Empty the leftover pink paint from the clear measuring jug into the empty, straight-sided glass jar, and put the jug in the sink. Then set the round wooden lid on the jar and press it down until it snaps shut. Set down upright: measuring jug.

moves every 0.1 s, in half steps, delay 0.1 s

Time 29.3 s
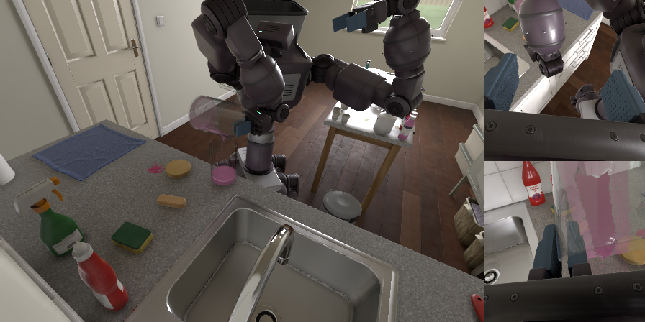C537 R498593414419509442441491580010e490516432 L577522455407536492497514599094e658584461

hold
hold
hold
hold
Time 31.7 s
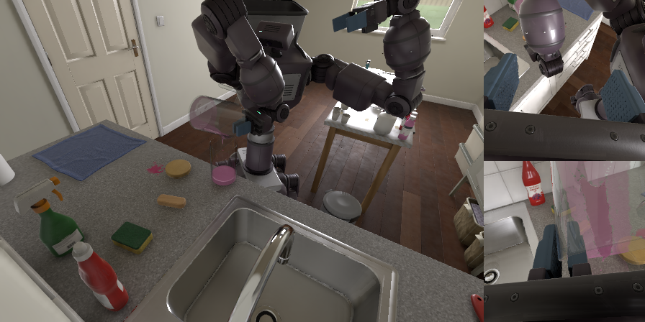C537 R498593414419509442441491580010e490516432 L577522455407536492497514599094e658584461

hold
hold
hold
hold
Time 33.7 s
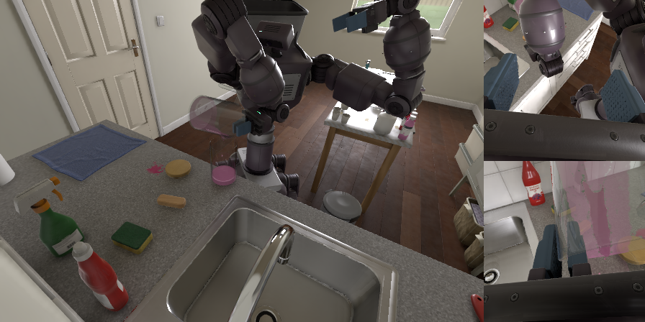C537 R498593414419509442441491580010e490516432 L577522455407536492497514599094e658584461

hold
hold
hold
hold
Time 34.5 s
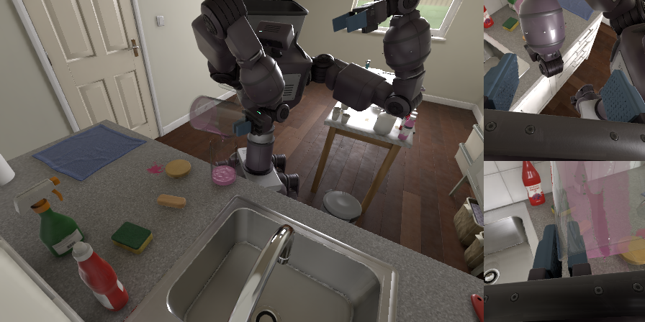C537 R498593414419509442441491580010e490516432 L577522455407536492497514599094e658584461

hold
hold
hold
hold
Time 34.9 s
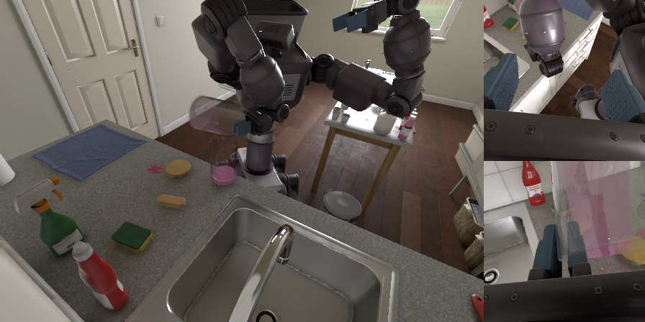C537 R498593414419509442441491580010e490516432 L577522455407536492497514599094e658584461

hold
hold
hold
hold
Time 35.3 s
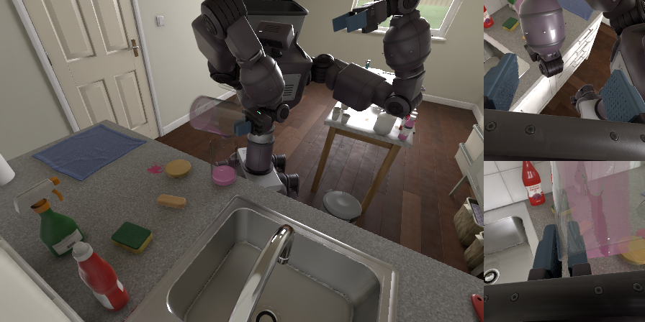C537 R498593414419509442441491580010e490516432 L577522455407536492497514599094e658584461

hold
hold
hold
hold
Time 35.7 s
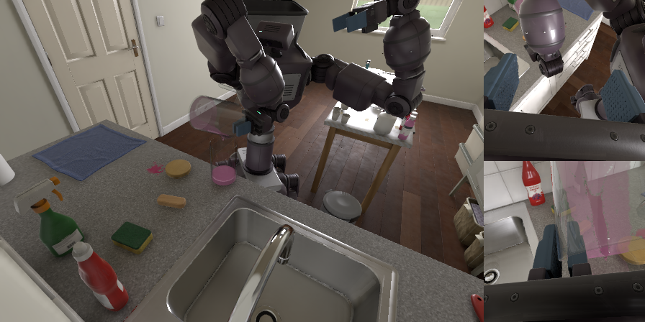C537 R498593414419509442441491580010e490516432 L577522455407536492497514599094e658584461

hold
hold
hold
hold
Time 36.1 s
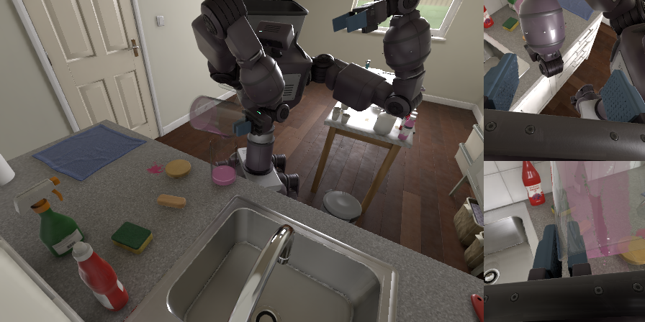C537 R498593414419509442441491580010e490516432 L577522455407536492497514599094e658584461

hold
hold
hold
hold
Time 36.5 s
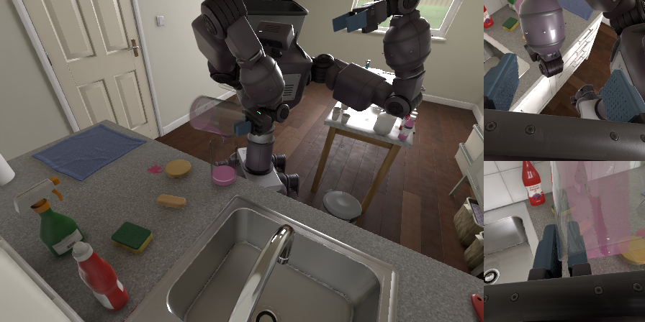C537 R498593414419509442441491580010e490516432 L577522455407536492497514599094e658584461

hold
R498500498502500498500e499494504
R497500495505500495500e496488509
R495498493510500490500e477482512
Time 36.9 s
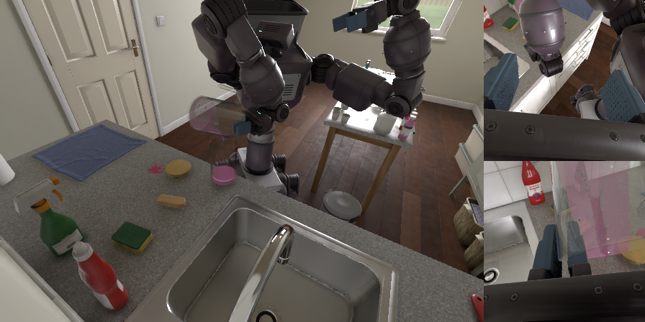C537 R498593413419511442441490580010e490515433 L577522455407536492497514599094e658584461

R491500492515500484500
R488500488522500480500
R486500485525500474500
R488498486527500472500
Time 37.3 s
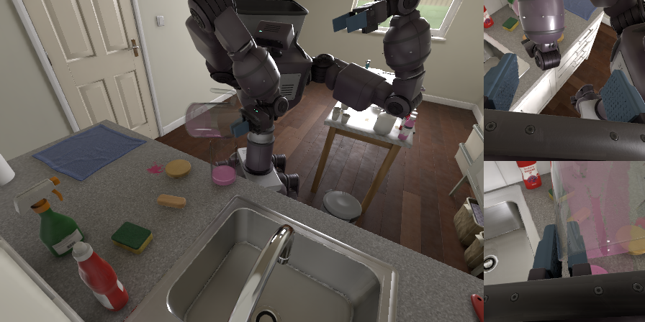C537 R496593411422528444440488579010e481512435 L577522455407536492497514599094e658584461

R486500485527500472500
R486500485527500472500e419500522
R486500485527500472500e422500525
R488498488527500472500e419514520
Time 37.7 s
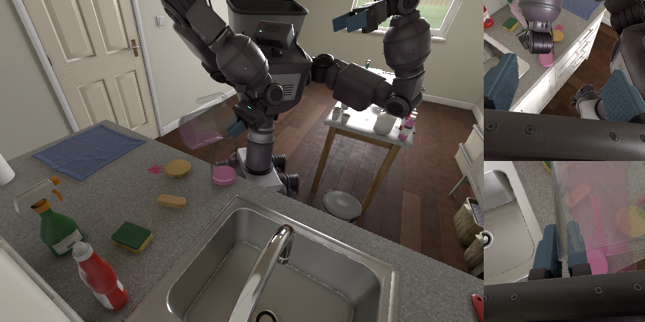C537 R493594408431554452437486576010e463511439 L577522455407536492497514599094e658584461

R490500490527500472500e414522517
R488500490527500472500
R490498488525500472500e426534515
R492496490525500472500e425542513
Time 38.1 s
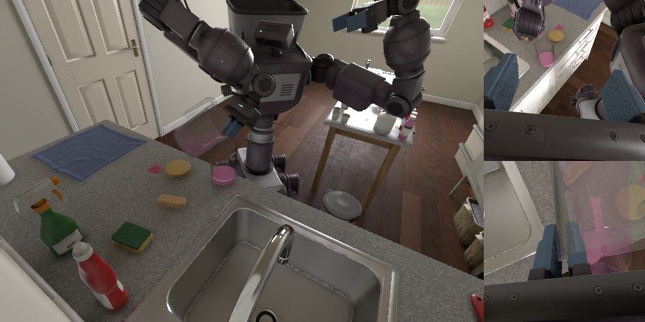C537 R491594406444575465434485574010e447515443 L577522455407536492497514599094e658584461

R492498490527500474500e437538511
R492500486529496475500e455524514
R497502483529490477500
R504506476526482480500
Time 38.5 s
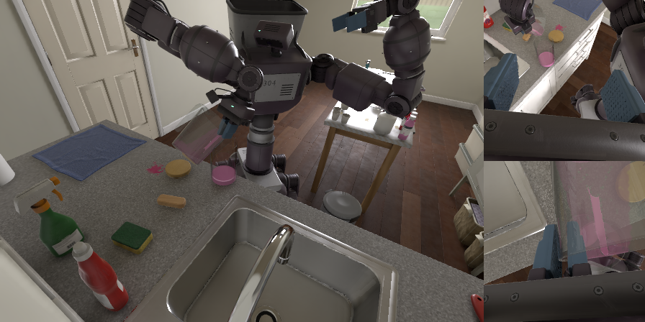C537 R489594403461590480430485569010e434522446 L577522455407536492497514599094e658584461

R509510471523476486500
R514514468520470489500
R516518468516464493500
R518520467513462496500
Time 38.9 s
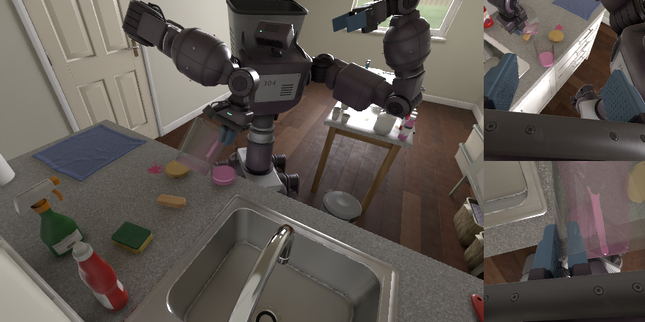C537 R491596398474596490417483553010e432526445 L577522455407536492497514599094e658584461

R518518467513462496500
R520518469513464496500
R518520469513464496500
R518518469513462496500e520510479
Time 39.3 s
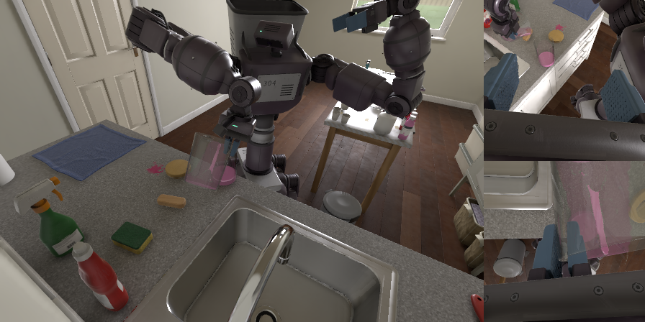C537 R495600391480598493405483527010e435529440 L577522455407536492497514599094e658584461

R518518469513462496500e522512478
R518518467511462496500e523516476
R520520467513464498500e523518474
R520520467513464498500e527518474
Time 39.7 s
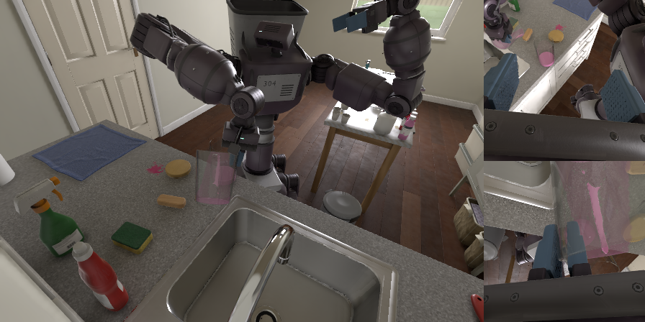C537 R498604384485599497401485499010e439532435 L577522455407536492497514599094e658584461

R520522469513462498500e531518473
R520522467513462498500
R522520465514464499500
R526522466514464501500
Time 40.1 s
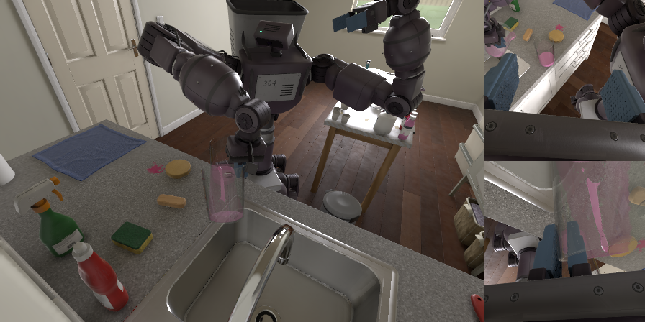C537 R502609377487599504405488472010e445536430 L577522455407536492497514599094e658584461

R529524465516464503500
R531528463515464505500
R531528463517466507500
R531534465516466511500
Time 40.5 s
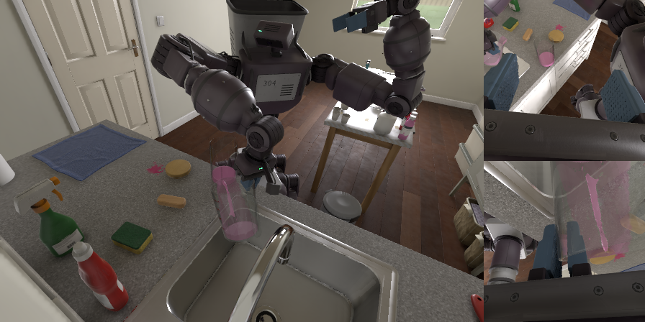C537 R508614370483598512415492447010e455542423 L577522455407536492497514599094e658584461

R528542466516466515500
R522554469515466517500
R512562470513466517500
R501574474511466516500
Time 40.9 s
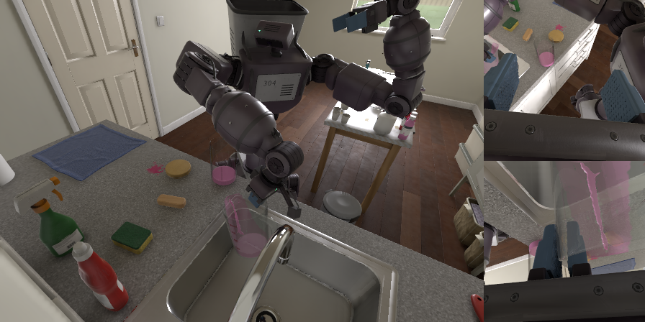C537 R513624363470594518431492428010e470551416 L577522455407536492497514599094e658584461

R494580477509464516500
R487588479507464516500
R484592479507464516500e542558491
R479596480507466516500e541562495
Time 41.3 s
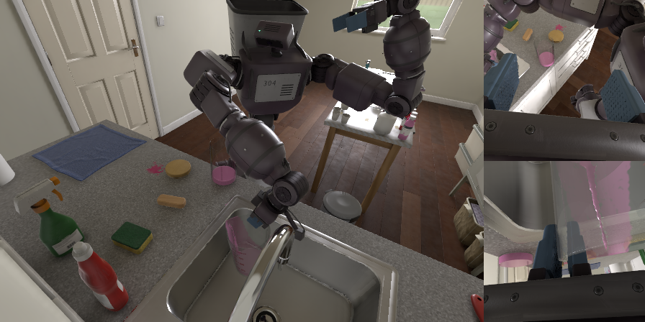C537 R512640359456588516452492412010e481563413 L577522455407536492497514599094e658584461

R481594480507466516500
R483582483506470513500
R486570487504476511500
R491552492501484506500
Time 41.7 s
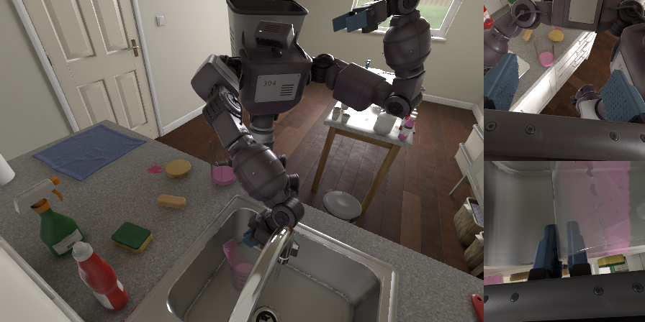C537 R508658355445583510474494404010e489577412 L577522455407536492497514599094e658584461

R498538498
R500524498
R500518500
R500510500
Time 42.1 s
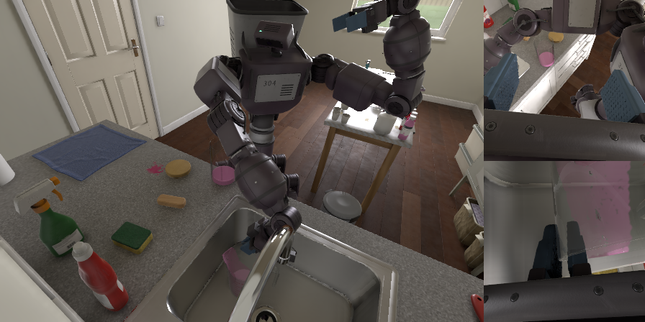C537 R507666354442581507479494402010e492584413 L577522455407536492497514599094e658584461

hold
hold
hold
hold
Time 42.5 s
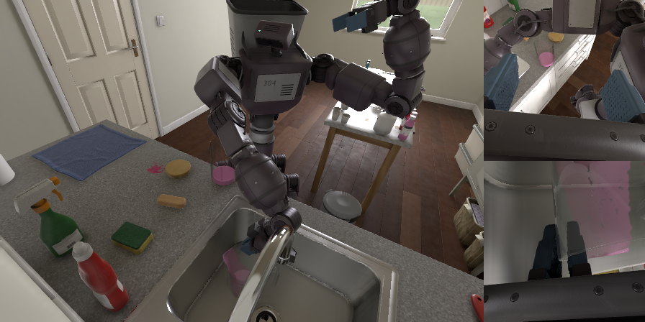C537 R507666354443582507479493403010e493585413 L577522455407536492497514599094e658584461

hold
hold
hold
hold
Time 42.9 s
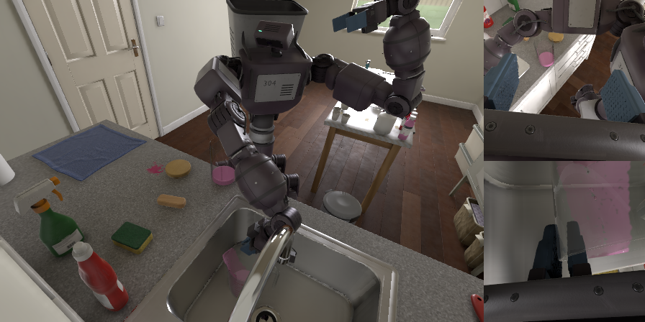C537 R507666354443582507479493403010e492585413 L577522455407536492497514599094e658584461

hold
hold
hold
hold
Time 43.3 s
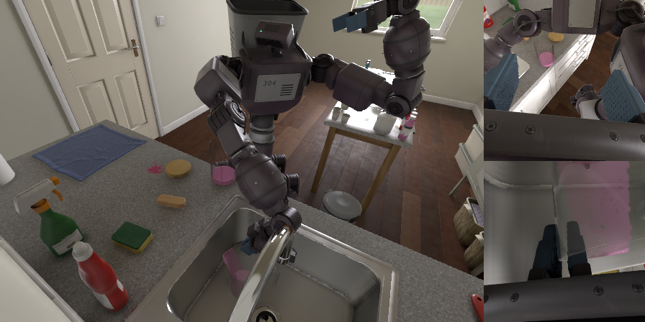C537 R507666354443582507479493403010e492585413 L577522455407536492497514599094e658584461

hold
hold
hold
hold
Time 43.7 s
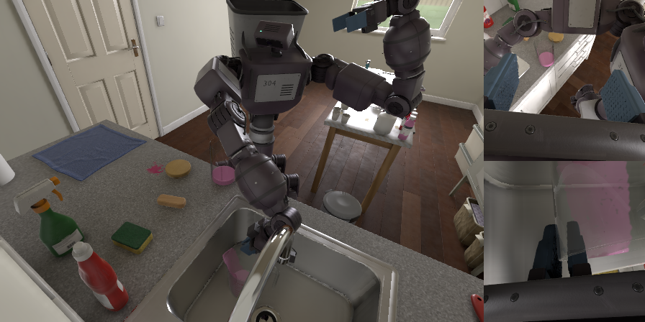C537 R507666354443582507479493403010e492585413 L577522455407536492497514599094e658584461

R500506502502500498540
R500506502502500498540
R500506502500500500540
R500506502500500500540
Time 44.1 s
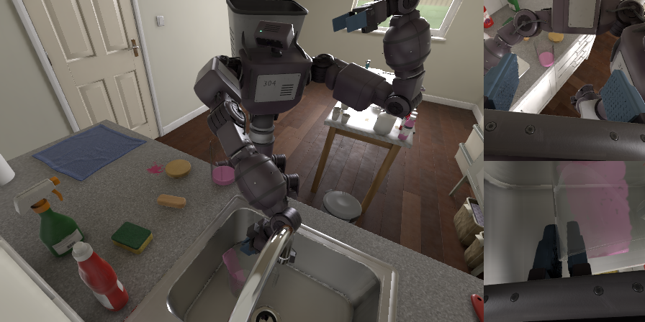C537 R507666354443582507479494402010e492585413 L577522455407536492497514599094e658584461

R500506502500500500540
R500502500500500500537
hold
hold
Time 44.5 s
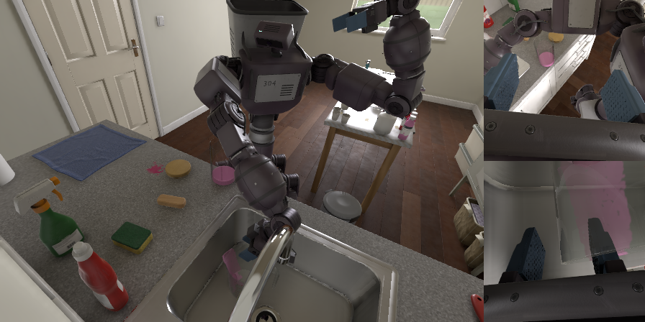C537 R507667354443582507479494402050e492585413 L577522455407536492497514599094e658584461

R500502500
hold
hold
hold
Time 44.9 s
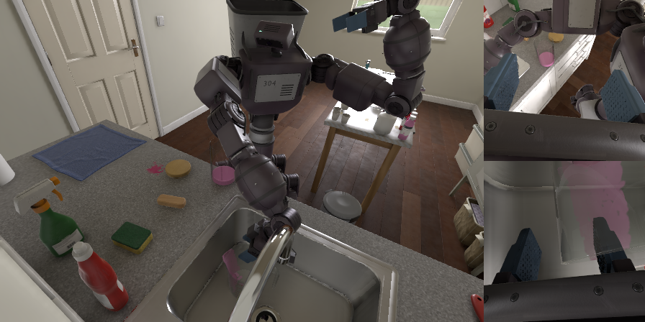C537 R507667354443582507479494402060e492585413 L577522455407536492497514599094e658584461

R500498500
R500490500
R502476500
R502454500
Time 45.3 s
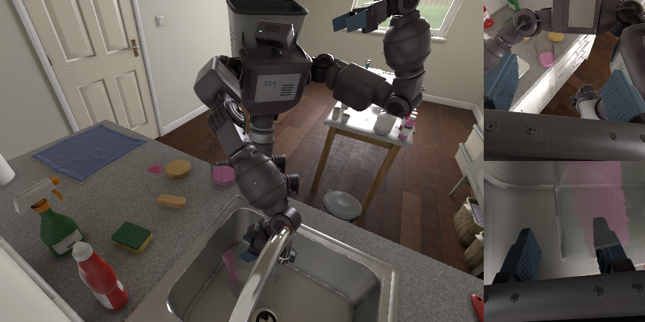C537 R507666354443582507479494402060e492584413 L577522455407536492497514599094e658584461

R502436500500502498500
R496418501499508496500
R488420508497516491500
R475442514496526487500
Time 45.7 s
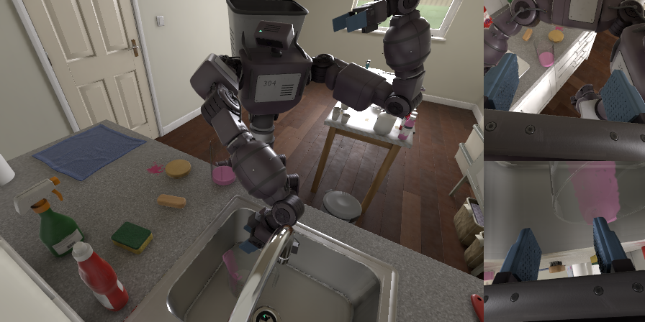C537 R507652355445583508475493403060e488575412 L577522455407536492497514599094e658584461

R464472522497532485500
R452486530495534483500
R446486539493534482500
R438480550491534484500e400452523
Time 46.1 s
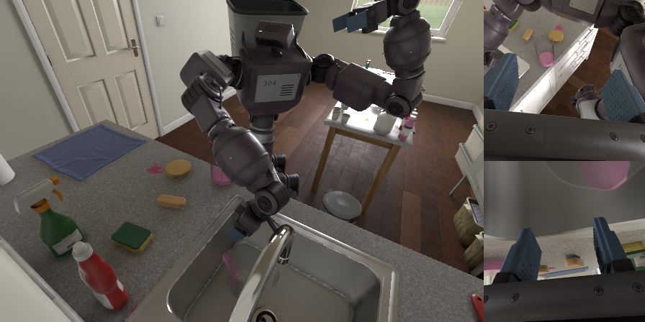C537 R499646360457589516454494411060e475566413 L577522455407536492497514599094e658584461

R436478553491534484500e399452531
R433478555491534484500
R431480559491534484500
R428476560488534486500
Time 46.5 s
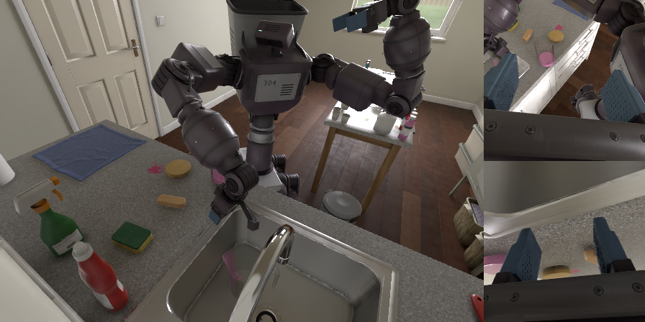C537 R486642371471594518434494425060e454557419 L577522455407536492497514599094e658584461

R426472562488534486500
R427474564488534486500
R427480564488534486500
R429484565488534486500
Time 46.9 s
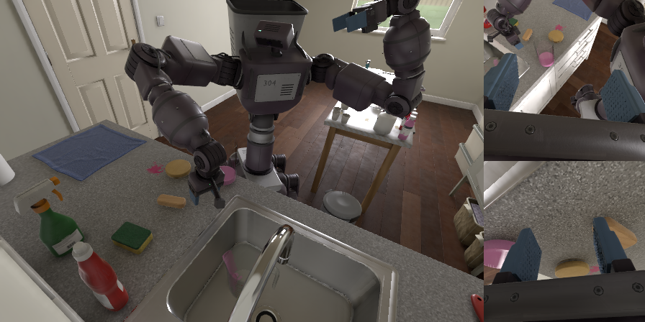C537 R471636384484598514418495444060e431550432 L577522455407536492497514599094e658584461

R429488566488534488500e412486594
R431494569486532487500e417490599
R432500571484532489500
R436510572483532491500
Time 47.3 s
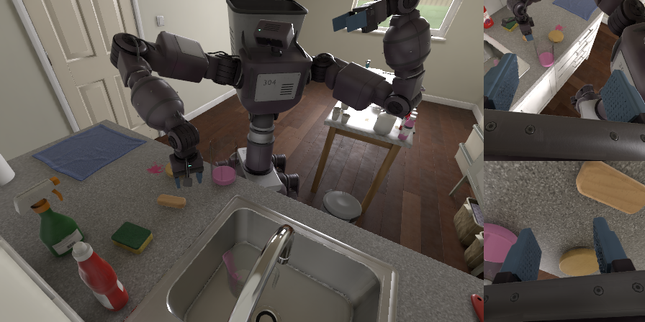C537 R457634398496600506406498465060e413547451 L577522456407536492497514599094e658584462

R443514567483530493500
R453520561485526493500
R465520549487520496500
R478518533492512499500
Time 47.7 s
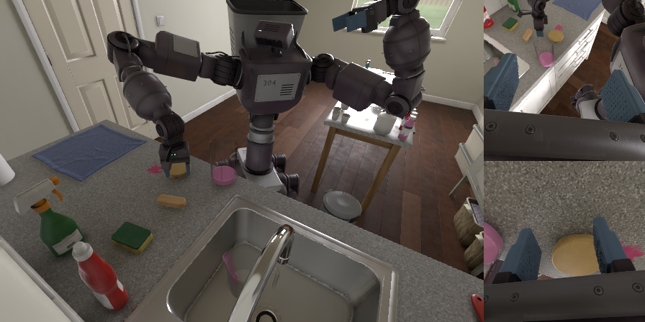C537 R446638411501600495401500485060e400550471 L577522456407536492497514599094e658584461

R488512520496508499500
hold
R498502502
hold
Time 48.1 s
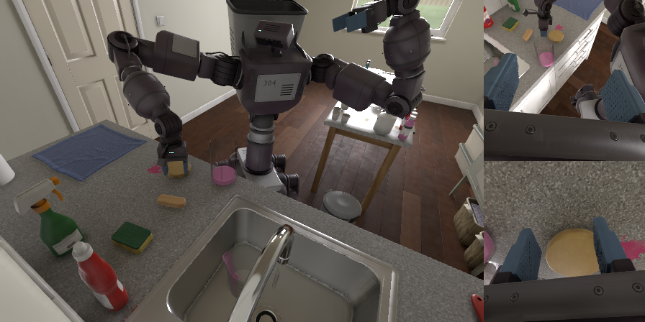C537 R444640415501600491401500490060e398551478 L577522455407536492497514599094e658584461

hold
R500508502
R498520502
R496538501
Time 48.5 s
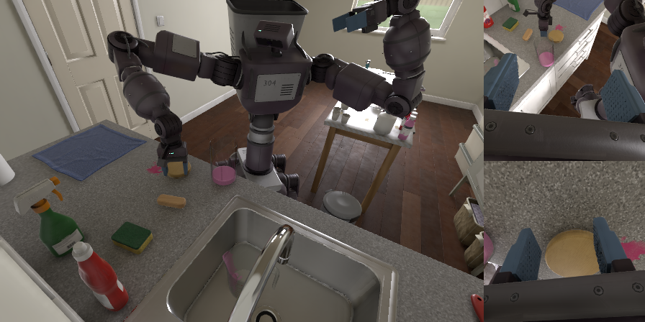C537 R444641415501600492401500489060e398551477 L577522455407536492497514599094e658584461

R496548501
R495550505
R494544511
R494528521
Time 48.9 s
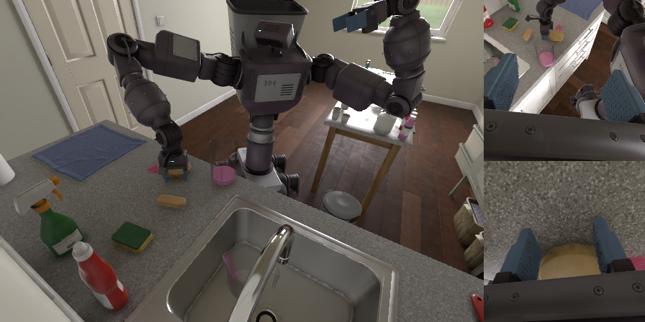C537 R443650416501600492401500489060e399552473 L577522455407536492497514599094e658584461

R495512530
R495500542
R495500550
R494500554
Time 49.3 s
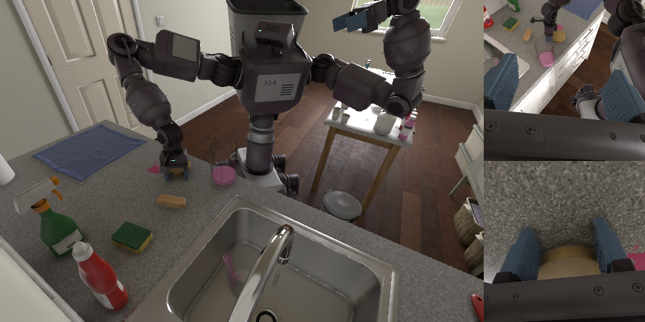C537 R442653422501600492401500489060e398552476 L577522455407536492497514599094e658584461

R492500554
R492500555
R494500558
R494500556
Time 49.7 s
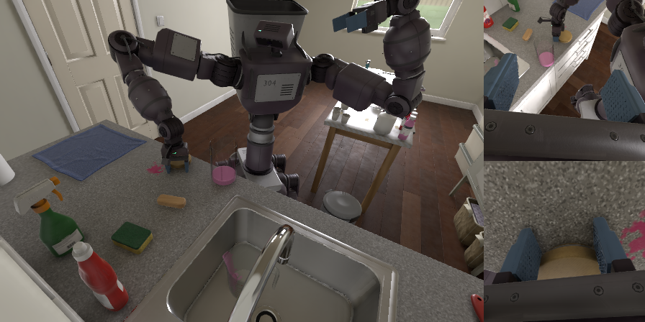C537 R440652434501600491401500489060e395552485 L577522455407536492497514599094e658584461

R494500554
R495500542
R497500530e494502533
R498500514e496504520
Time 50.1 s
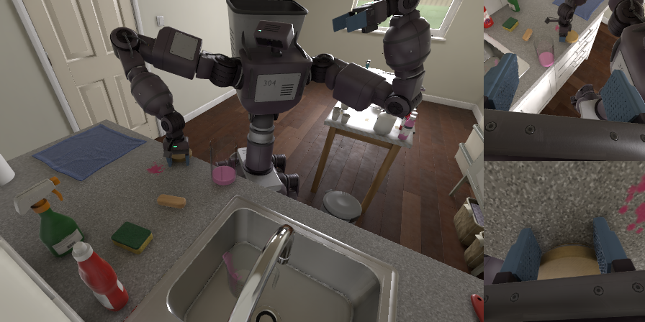C537 R439652443501600491401500489060e394551494 L577522455407536492497514599094e658584461

hold
hold
hold
R499500506
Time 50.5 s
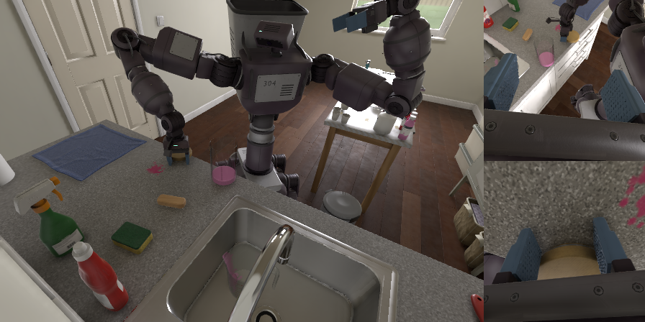C537 R439652445501600492401500489060e393551497 L577522455407536492497514599094e658584461

R500502512
R499502516
R497500516
R498500514
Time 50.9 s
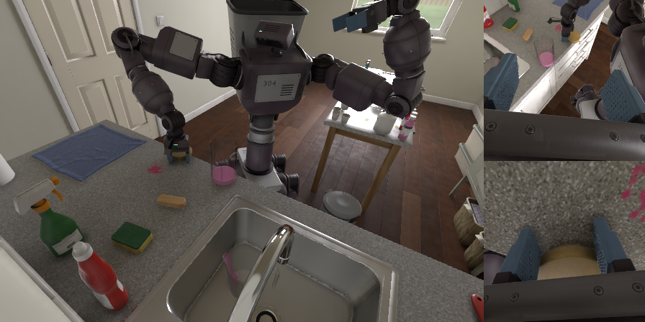C537 R439653447501600492401500489060e393551498 L577522455407536492497514599094e658584461

R498498512
R499490506
R500476500
R503456496500500498500
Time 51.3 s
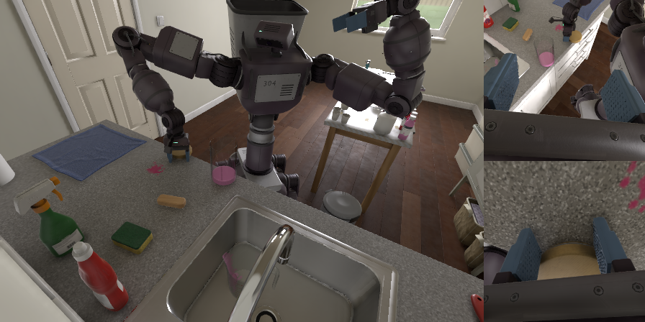C537 R439651449501600492401500489060e393550501 L577522455407536492497514599094e658584461

R504440499503500494500
R505442519509502483500
R508458544515504472500e505504584
R510476559519504465500e507508583
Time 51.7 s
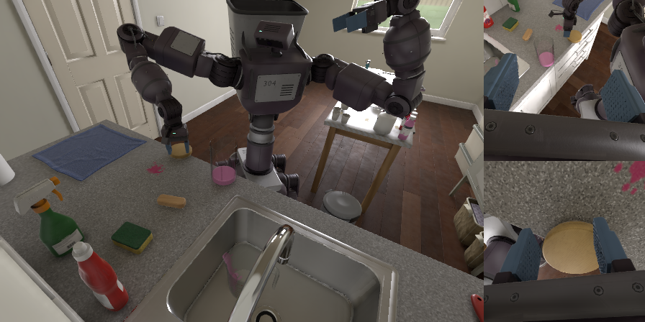C537 R440640451509600496401508490060e394549511 L577522455407536492497514599094e658584461

R511486561519504463500e510498567
R512490559519504463500e514478547
R512490559519504465500e516468533
R510488559519504465500e518466524
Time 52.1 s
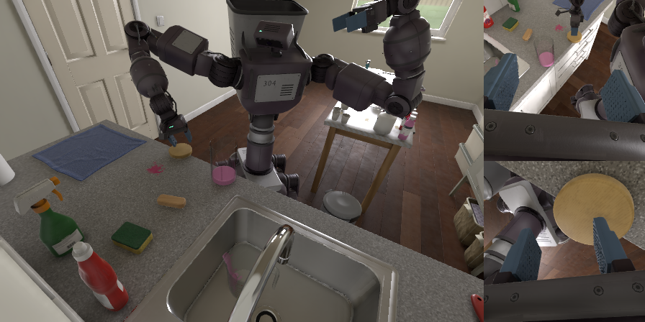C537 R442637463534594507406535496060e396549525 L577522455407536492497514599094e658584461

R510488559521504463500e517466519
R510488559521504463500e516468511
R510488557519504463500e513470506
R510488555515508464500e512472502
